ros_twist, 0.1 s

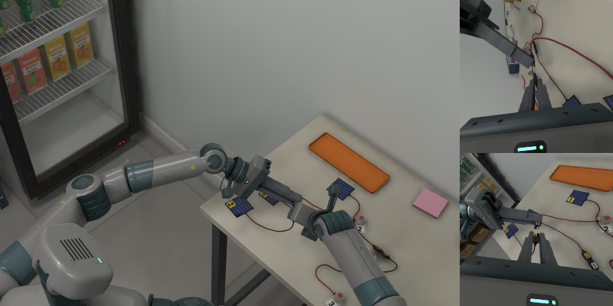R 447 -502 85, 65 22 -72, -18 -88 -43, 16. L 509 -506 68, -19 -88 -43, -4 44 -90, 8. Camera -532 -294 1451, 66 -2 -75, 1 -100 3

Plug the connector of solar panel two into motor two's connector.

right_twist: {linear: {x: 0.035, y: -0.009, z: 0.001}, angular: {x: -0.02, y: 0.09, z: 0.00}}
right_gripper: {position: 0.000}
left_twist: {linear: {x: 0.000, y: 0.000, z: 0.000}, angular: {x: 0.00, y: 0.00, z: 0.00}}
left_gripper: {position: 0.000}
